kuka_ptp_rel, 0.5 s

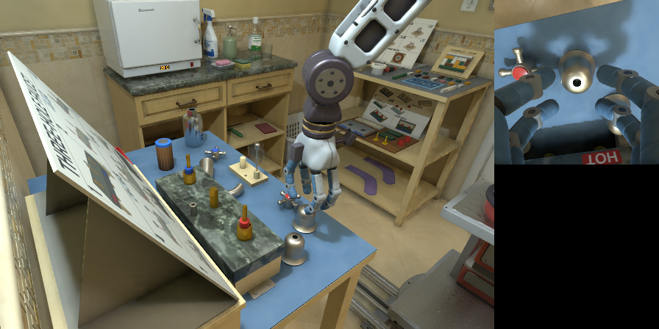R joints 39 25 120 0 36 -120, 641 -291 76, -1 1 -100, 17 99 1, 38, tips 18 -27 146, 18 27 147, -18 27 146, -18 -27 146. Torso joints 404. Base. Camera 1054 41 467, -52 -68 -52, -81 59 3

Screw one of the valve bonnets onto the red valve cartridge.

PTP_REL {A1 0.02, A2 3.60, A3 0.77, A4 0.01, A5 -4.37, A6 -0.03}
GRIP(37.9)
